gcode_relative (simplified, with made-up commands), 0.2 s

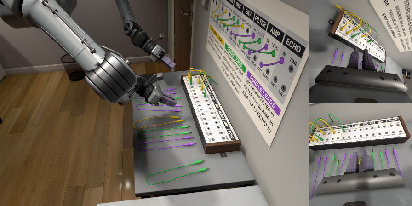R 445 -137 119, 78 8 -62, 11 -99 1, 16. L 477 97 165, 72 -34 -61, 12 -80 59, 16. Base. Camera 337 -885 729, 3 78 -63, 100 -8 -5

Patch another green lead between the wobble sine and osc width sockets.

T2 G91 G1 X-7.1 Y-11.3 Z0.3 A9.7 B-6.4 C-5.1 S16.1
